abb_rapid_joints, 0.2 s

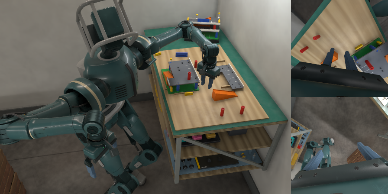R joints 26 108 -6 125 -64 98 -149, 287 -385 257, 0 0 -100, 0 -100 0, 110. L joints 98 73 -90 117 -85 96 121, 388 325 162, 0 0 -100, -97 24 0, 34. Torso joints 347. Base. Camera 757 -775 1071, -43 62 -66, 84 54 -4
T_ROB_R: MoveAbsJ [26.4,108.5,-5.7,124.8,-63.8,97.6,-148.7], vmax, fine, tool0;
T_ROB_R: g_MoveTo 110.0;
T_ROB_L: MoveAbsJ [97.8,72.5,-89.7,116.6,-84.6,96.1,120.5], vmax, fine, tool0;
T_ROB_L: g_MoveTo 33.7;
Set_torso [346.6];
Set_base [0.0,0.0,0.0];

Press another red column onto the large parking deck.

T_ROB_R: MoveAbsJ [26.5,108.5,-5.8,124.8,-63.8,97.6,-148.7], vmax, fine, tool0;
T_ROB_L: MoveAbsJ [94.3,64.5,-90.7,106.4,-87.5,92.7,122.1], vmax, fine, tool0;
Set_base [-0.1,0.0,0.0];
